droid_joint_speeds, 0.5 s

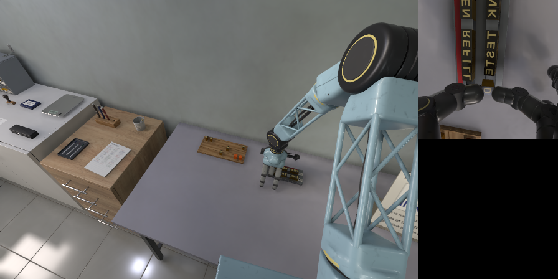R joints 0 41 11 116 -43 19 -127, 679 71 806, 16 -8 -98, -98 7 -17, 10, tips 0 -19 158, 30 95 176, 0 15 160, -30 97 176. Torso joints 494. Camera 18 223 1646, 67 17 -72, 25 -97 0

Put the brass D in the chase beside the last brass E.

[-0.02, 0.02, -0.04, 0.01, -0.03, -0.05, 0.02, 1.00, 0.000, 0.000, 0.000, 0.000, 0.000, 0.000, 0.000, 0.000, 0.000, 0.000, 0.000, 0.000, 0.000]
